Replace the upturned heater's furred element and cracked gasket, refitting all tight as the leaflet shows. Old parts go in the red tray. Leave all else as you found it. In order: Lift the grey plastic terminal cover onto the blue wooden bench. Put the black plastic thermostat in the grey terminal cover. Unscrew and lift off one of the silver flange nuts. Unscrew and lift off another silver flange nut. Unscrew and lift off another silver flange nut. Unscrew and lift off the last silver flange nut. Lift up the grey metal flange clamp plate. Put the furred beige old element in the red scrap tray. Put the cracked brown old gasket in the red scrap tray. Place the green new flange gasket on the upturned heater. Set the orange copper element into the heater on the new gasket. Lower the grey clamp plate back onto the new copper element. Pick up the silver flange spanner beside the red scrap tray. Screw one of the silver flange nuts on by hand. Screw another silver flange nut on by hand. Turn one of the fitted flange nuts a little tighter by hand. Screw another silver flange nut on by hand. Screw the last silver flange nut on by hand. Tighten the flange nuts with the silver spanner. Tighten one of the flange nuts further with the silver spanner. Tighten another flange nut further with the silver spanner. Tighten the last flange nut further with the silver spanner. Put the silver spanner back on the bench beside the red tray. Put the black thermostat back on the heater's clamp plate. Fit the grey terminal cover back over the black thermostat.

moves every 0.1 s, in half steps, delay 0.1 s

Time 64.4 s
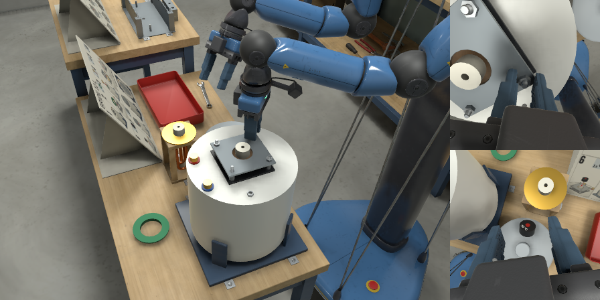C544 R492672493465585460425500567055e591639523 L518674445500600500545500589021e597625436

L500498500500612500500
L500500500500614500500
L500500500500612500500
L500500500500612502500
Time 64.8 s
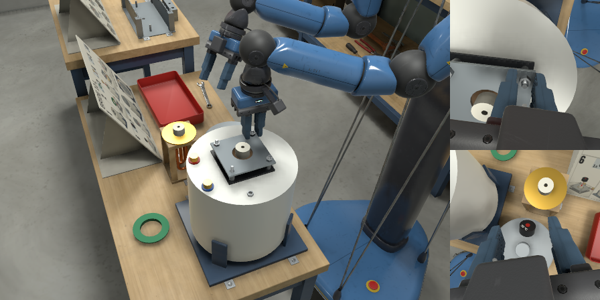C544 R492672493465585460425500567055e591639523 L518674445501600500597499523021e597624436

L500500500500612500500
L502500500500612500500
L500498500502606500479
L500500500500566500500
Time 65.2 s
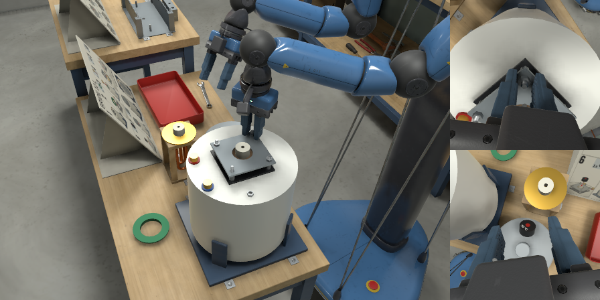C544 R492672493465585460425500567055e591639523 L518674445500600500581500441021e597625437

L500498500500522500500
L502500500500504500500
hold
hold
hold
